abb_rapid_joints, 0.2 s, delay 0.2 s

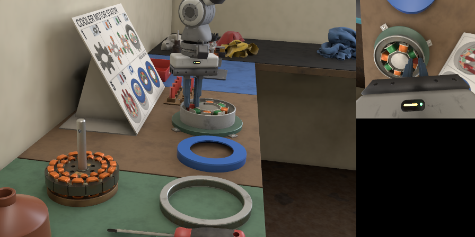R joints 27 41 99 0 40 -132, 556 -250 63, 0 0 -100, 96 27 0, 14. Torso joints 481. Camera 581 747 382, 1 -94 -34, -100 -2 5
MoveAbsJ [26.8,41.1,99.4,0.1,39.7,-132.4], vmax, fine, tool0;
g_MoveTo 13.8;
Set_torso [480.9];

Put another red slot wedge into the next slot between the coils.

MoveAbsJ [26.8,41.2,99.3,0.1,39.7,-132.5], vmax, fine, tool0;
g_MoveTo 28.8;
